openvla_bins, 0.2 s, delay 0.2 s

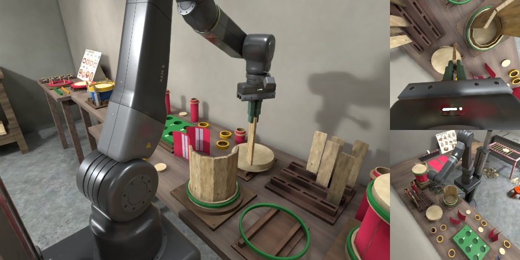R 195 -38 754, 3 90 44, -98 12 -18, 7. Base. Camera 1401, -2 -90 -44

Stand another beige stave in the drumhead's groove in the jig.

85 136 122 129 151 140 1 128 128 128
